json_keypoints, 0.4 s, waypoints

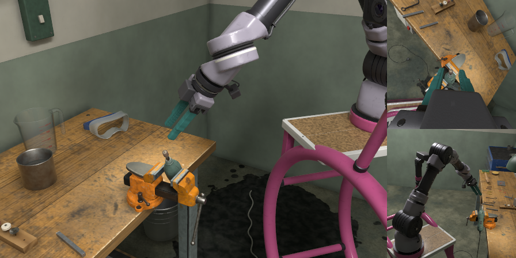R 128 595 1120, 33 47 -82, 93 -3 36, 32. Camera -623 744 1515, 86 -23 -46, -26 -97 0
{"arm": {"points": [88.7, 539.1, 1218.5, 104.1, 595.9, 1110.7, 152.3, 594.4, 1129.2]}}

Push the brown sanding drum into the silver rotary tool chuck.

{"done": true}
